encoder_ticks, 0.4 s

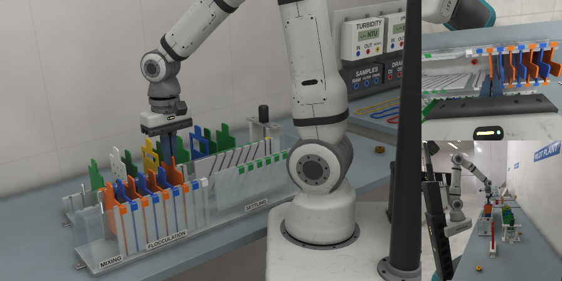R joints 19 2 130 0 48 31, 396 -113 988, 0 0 -100, 76 65 0, 3. Torso joints 461. Base. Camera 138 931 1422, 14 -93 -35, -99 -13 -7
2259,2072,3522,2049,2597,2399,3,461,0,0,2048

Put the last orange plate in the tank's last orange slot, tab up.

2258,2099,3545,2047,2543,2401,0,461,0,0,2048
